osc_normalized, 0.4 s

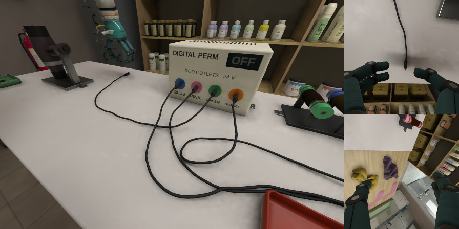R 452 -339 280, 70 -15 -70, 67 49 56, 126, tips 0 -75 146, 12 74 147, -12 74 147. L 441 607 69, 11 12 -99, -30 95 8, 46, tips 0 32 129, 12 -31 131, -12 -31 130. Base. Head 43 35. Camera 172 60 194, 60 56 -58, 68 -73 0

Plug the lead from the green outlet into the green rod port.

[0.000, 0.000, 0.000, 0.000, 0.000, 0.000, -1.00, 0.000, 0.000, 0.000, 0.000, 0.000, 0.000, 0.000, 0.000, 0.000, 0.100, 0.146, -0.153, -0.109, 0.093, 0.074, 0.27, 0.000, 0.000, 0.000, 0.000, 0.000, 0.000, 0.000, 0.000, 0.000, 0.000, 0.000, 0.000, 0.000, 0.000]
